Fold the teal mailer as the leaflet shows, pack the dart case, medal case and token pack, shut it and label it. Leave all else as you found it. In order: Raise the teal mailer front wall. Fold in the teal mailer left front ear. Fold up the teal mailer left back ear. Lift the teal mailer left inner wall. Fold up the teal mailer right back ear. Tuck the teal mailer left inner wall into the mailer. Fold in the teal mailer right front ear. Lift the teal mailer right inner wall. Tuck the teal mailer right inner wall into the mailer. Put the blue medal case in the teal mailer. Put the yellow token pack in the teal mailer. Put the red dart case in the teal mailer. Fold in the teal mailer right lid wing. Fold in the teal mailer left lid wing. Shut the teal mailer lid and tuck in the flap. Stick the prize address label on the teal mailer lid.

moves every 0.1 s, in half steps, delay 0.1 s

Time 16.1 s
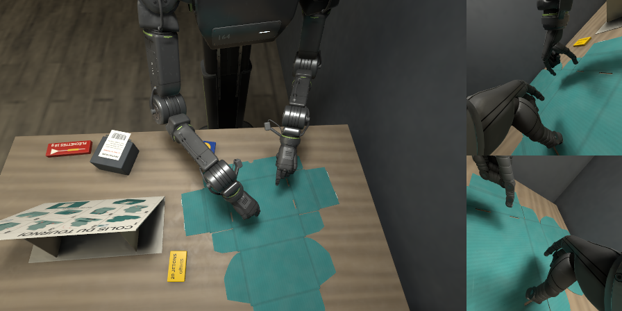C564 R520684293500600500581500442044t513501602i513578604m505536562r492534556l482533550e454643364 L546677322497598480513520597044t513499602i513422604m505463562r492466555l482467550e576650423

R497530503t500504494i500497494e495498497 L497522505t500496494i500503494
R497528503t500504494i500496494 L497522505t500496494i500504494
R497528503t500507499i500493500m500500499r500500499 L497522505t500493499i500507500r500500499
R499528504t500500499i500500499m501500500 L497520503t500499499i500500499r501500500
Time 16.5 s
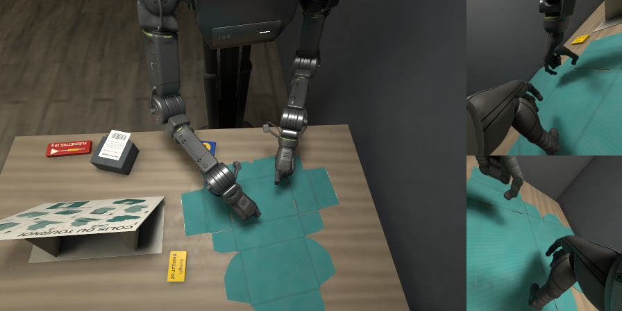C564 R519690293500600500581500442034t513507596i513571597m505536562r492534555l482533550e454643364 L546682322497598480513520597034t513493596i513429597m505463562r492466555l482467550e575650424

R499526504t500503496i500497495 L499518504t500497496i500503495r500500501
R499516504t500507499i501493498m500500499l500500499 Lt500493499i501507498m500500499r500500499l501500499
Rt499499499i499501499m499500500r500500501l501500500 Lt500502499i500499499m500500501r499500500l501500500
R500500502t500500497i500501497 L500500502t500500497i500499497m500500501
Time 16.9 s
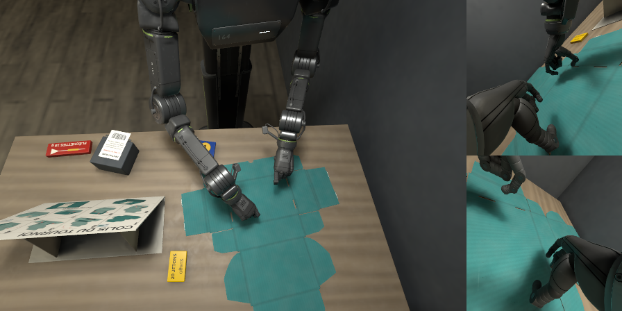C564 R519693294500600500581500442030t513510594i513569595m505536562r492533555l482533550e454644364 L546684323497598480513521597031t513490594i513431595m505463562r491466555l482467550e575650425

Rt500505497i500496497m500500499r500500499l500500499 Lt500495497i500504497m500500499r500500499l500500499
Rt500498499i500501499m500500501r499500500l500499500 Lt499502499i499499499m500500499r500500501l500500501
Rt500499499i500501499 Lt499501499i499499499
Rt500497499m500500501r500500501l500500501 Lt500503499m500500501r500500501l500500501
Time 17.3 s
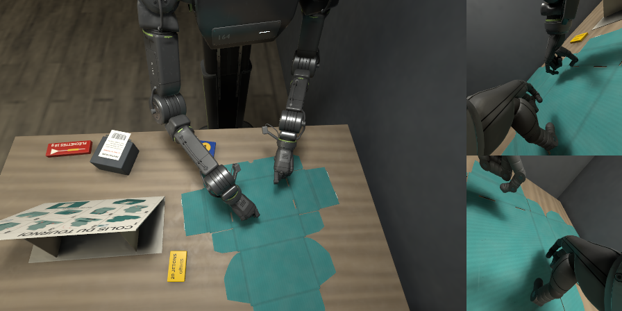C564 R519693294500600500581500442030t513510592i513569593m505536562r491533555l482532550e454644364 L546684323497598480513520597031t513490592i513431593m505463562r491466556l482467550e575650425

R502498502 L500498502
hold
L499498504
hold
hold
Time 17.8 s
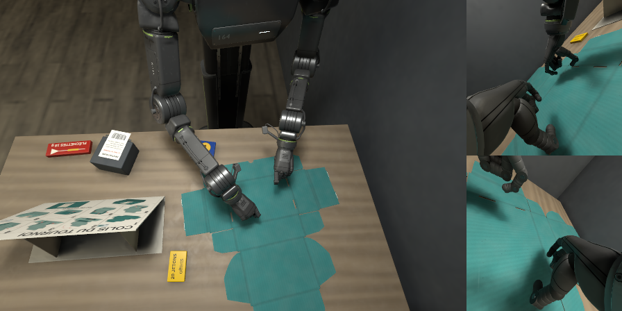C564 R519693294500600500581500442031t513509591i513570591m505536563r492533556l482533550e454644364 L546684323497598480513520597032t513491591i513430591m505463563r492466556l482467550e575650425

hold
R502500498500496500500t500499501i500502502 L487516540496502501500
R505502497500492500500t501498502i500503503 L474534578494502501500
R507502497500488500500t500495506i500505506 L461548608492500500500
R508502500500486500500t500497503i500502503 L461548608492500500500
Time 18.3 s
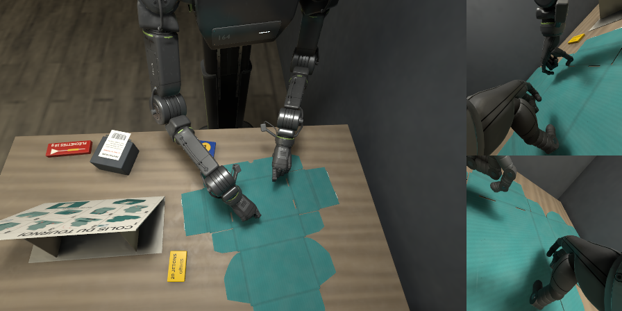C564 R520693293500600500583500444034t513508592i513572594m505536563r492533556l482533550e455643363 L543687330497597478513523596032t513491591i513430591m505463563r492466556l482467550e572649436

R509504498500486500500t499494507i500503506 L472534578
R509504496500486500500t500498503i500502503 L487518540
R510506494500486500500t500495506i500504507
R508506494500486500500i500502502
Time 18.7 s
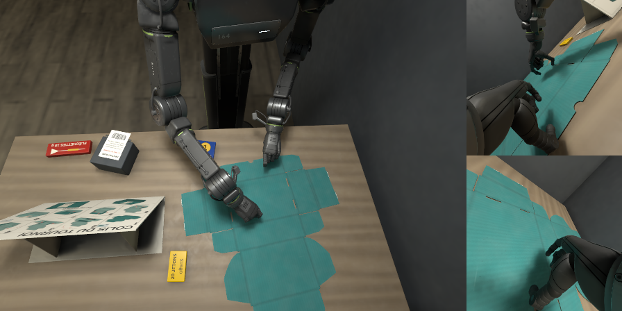C564 R522694292500600500588500452042t513502599i513577601m505536563r492533556l482533550e456642360 L539693342497597475513526596032t513491591i513430591m505463563r492466556l482467550e569647446

R507504495500486500500t500494505i500504505
R507504497500486500500t500498503i500502502
R506508499500486500500t500495502i500506502
R506514499500488500500
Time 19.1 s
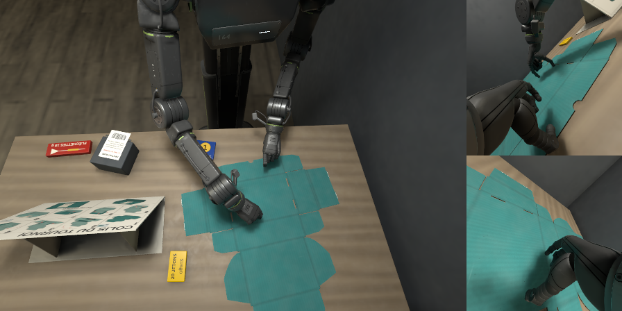C564 R523695291500600500591500459049t513497604i513581605m505536563r492533556l482533550e457640357 L539693342497597475513525596032t513491591i513430591m505463563r492466556l482467550e569647446

R504526499t500496500
R502534498
R502526502
R499516504
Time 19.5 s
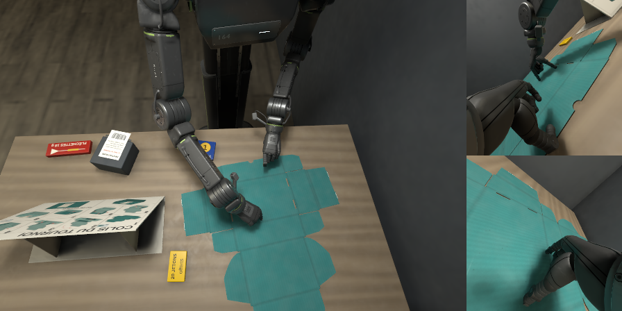C564 R524699291500600500593500463057t513491604i513585605m505536563r492533556l482533550e459639356 L539693342497597475513525596032t513491591i513430591m505463563r492466556l482467550e569647446

Rt500502501
hold
hold
Ri501499501
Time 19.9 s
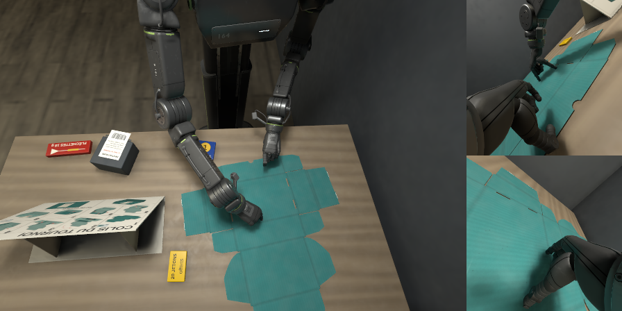C564 R524699291501600500593499463057t512491604i512585605m505536563r492533556l482533550e460639356 L539693343497597475513526596032t513491591i513430591m505463563r492466556l482467550e569647445

Rt501506502i501494502m500500499r500500499l500500499
Rt501510502i501491502m500500497r500500497l500500498 L500502498
Rl501500498 L501502496
Rt501509502i501492502m500500497l501500498
Rt501508502i501494501m500500497r500500498l501500498
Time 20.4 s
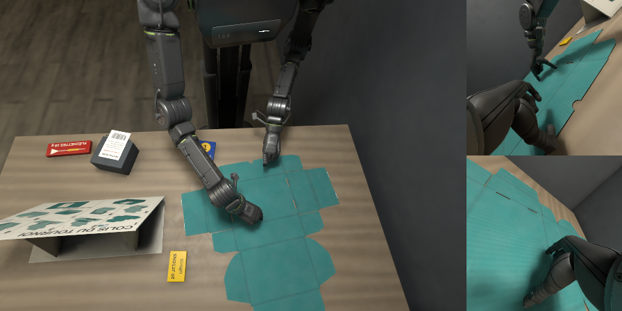C564 R524699291501600500593499463056t512491604i512585605m505536560r492533553l483533548e460639356 L539693342497597475513526596032t513491591i513430591m505463563r492466556l482467550e569648445

Rt501507502i501496501r500500498l500500498
Rt500505502i500497501m500500498r500501498
Ri500498501l500501499
Rt501504501m500500501r500501501l500500501 L500512498
Rt501507502i501495502 L500532500
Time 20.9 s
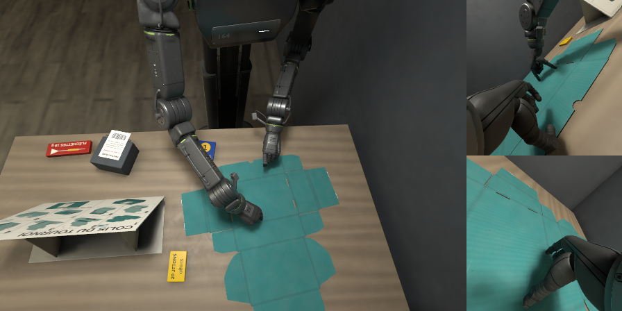C564 R524699291501600500593499463056t512492604i512585605m505537557r492534551l482533546e460639356 L539693342497597475513526596032t513491591i513430591m505463563r492466556l482467550e569648445

Rt501509502i501493502m501500500r500501500l500501500 L500544500
Rt501508502i501495501m500500499r499501498l500501499 L500542500
Rt501507502 L500530500
Rt501506502i501497501r500500499
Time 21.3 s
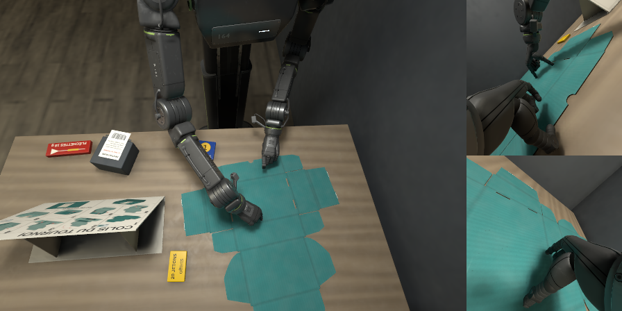C564 R524699291500600500593499463056t512492604i512584605m505537557r492535551l482534546e460639356 L539700342497597475513526596032t513491591i513430591m505463563r492466556l482467550e568648444

Rt501505501i501499500r500499501 L499506496
Rt501508502i501496501 L500504490
Rt501510503i501493502m500501499r500500499l500500499 L504504484
Rt501508502i501496501 L504502481
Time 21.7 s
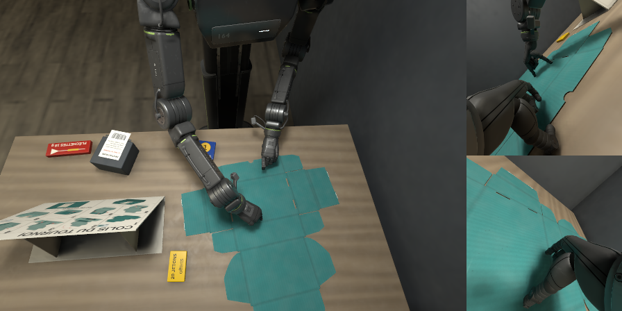C564 R524699291500600500593499463056t512492604i512583606m505537557r492534551l482534546e460639356 L539700341497597475513525596032t513491591i513430591m505463563r492466556l482467550e568648443

Rt501506502i501498501 L504502482
Rt501509502i501494501
Rt501510503i501493502m500500499
Ri501492502m500500498r500501499l500500499 Lt498498500
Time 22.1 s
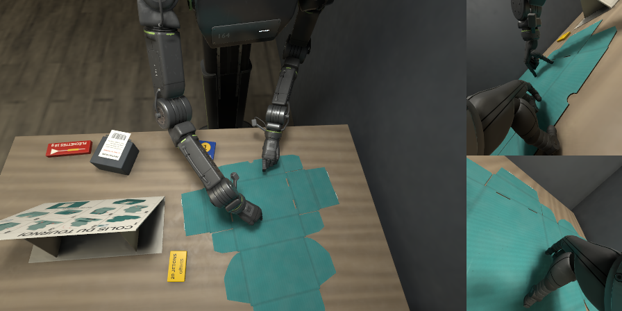C564 R524699291500600500593499463055t512492604i512583606m505537556r492535550l482534545e460639356 L539700340497597475513525596034t514493591i513430591m505463563r492466556l482467550e568649442

Rt501509502i501495501 L502502492498500502500t498497500
Rt501506502i501497501 L502500492
Rm500500501l501500501 L502498492496500501500t498496499
Rt501504501i501499500m500499502r500499501 L500496492t497496499
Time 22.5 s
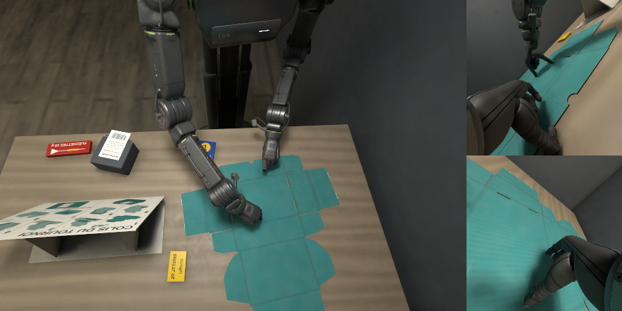C564 R524699291500600500593499463055t511493604i511584605m505537555r492536549l482534545e460639356 L540700340496597474513526596033t513493592i513430591m505463563r492466556l482467550e568649442

Rt501506502i501496501m500499503r500499502 L499492494496500501500
Rt501507502m500500501 L499488494494500501500t498496498
Rt501506502i502497501 L499486494492500500500t499495498
Rt501507502i502495502 L499484494492500500500
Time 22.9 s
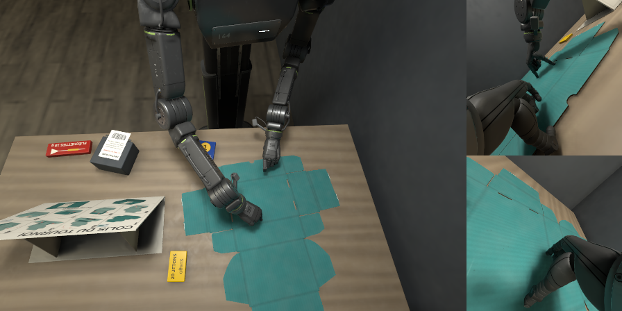C564 R524699291500600500593500463055t511493604i510583605m505537556r492535551l482534545e460639356 L540699340496596471513529595033t512492591i513430591m505463563r492466556l482467550e568648443

Rt501509502i502493502r500500499 L499482494491500502500
Ri502494502m500500499r500501498l500500499 L499478494489502504500
Rt501508502 L500474492485502503500
Rt501506501i502496501 L502470492483502502500t501501500
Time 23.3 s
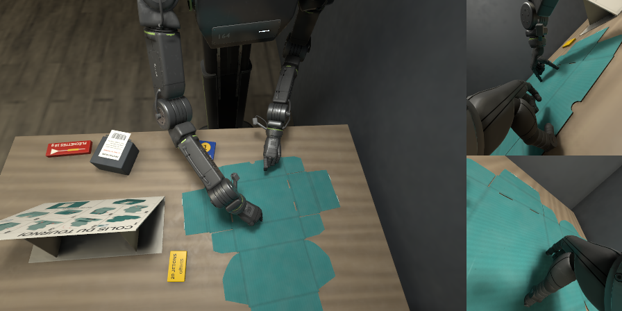C564 R524699291500600500593500463055t512493604i510584605m505537556r492535549l482534545e460639356 L540695338495594465513535593028t511488590i513430591m505463563r492466556l482467550e568648444

Rt501505501i502497501m500500501r500500501 L504464491479502503500t501503501
Rt501503501i502498501r500499502l500500501 L505460487474504504500
Ri502499501m500500502l500499502 L507456479470506505500
Rt501503501i502500501m500500503r500499502l500499503 L506454473466508505500
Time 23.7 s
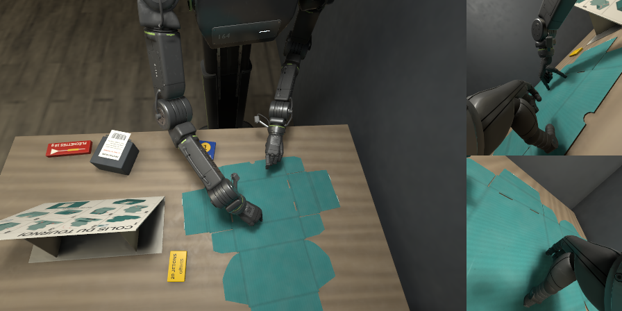C564 R524699291500600500593500463055t512493604i510584605m505537557r492535550l482534545e460639356 L540688336492588453514548587031t512490591i513430591m505463563r492466556l482467550e570647446

Rt501502501r500500502 L508456463468508505500
Rm500500502r500500502 L511464453476506505500
Ri502499501m500500502r500500502l501500501 L511476443487508503500
L508494440498512502500
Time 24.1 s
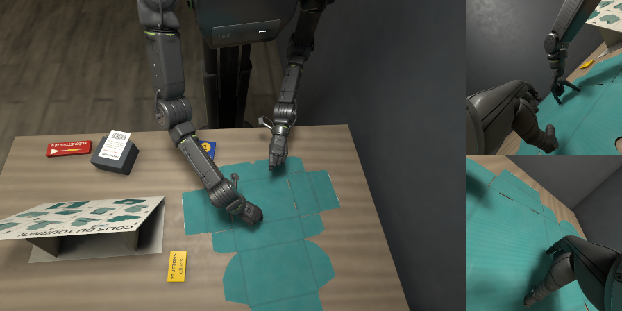C564 R524699291500600500593500463056t512493604i510585605m505537559r492534553l482533548e460639356 L542681328487579440516561578031t512491591i513430591m505463563r492466556l482467550e573648442

Rl500500501 L504510437506520499500
L503518435515524495500
Rt501502501r500500501 L504526437522526493500
Rm500500501 L505534442527528490500
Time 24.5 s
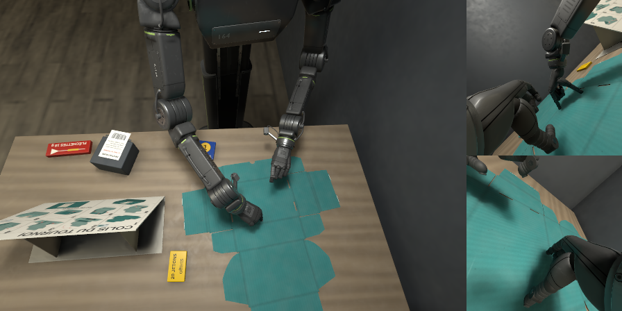C564 R524699291500600500593500463056t512492604i510585605m505537560r492534554l482533549e460639356 L542684317482583448527556578031t512491591i513430591m505463563r492466556l482467550e587647424

L506542448529528488500
Rt501505501i502496501 L506550456530528486500
Rt501506502m500500498r500500498l501500499 L507544469523522489500
Rt501505501 L506528483514514491500
